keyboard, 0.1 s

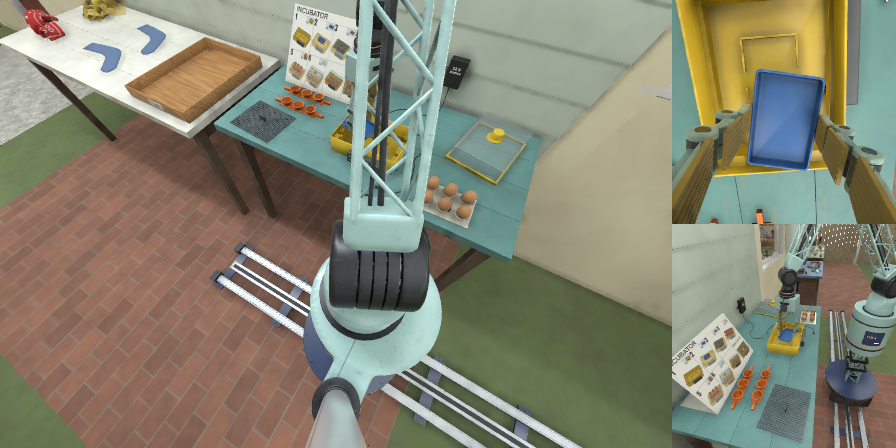R 93 620 791, -1 100 0, -67 -1 -74, 79. Base. Camera 736, 0 87 49, 100 0 0

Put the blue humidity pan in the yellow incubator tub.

> d14 f12 s3 q3 x10
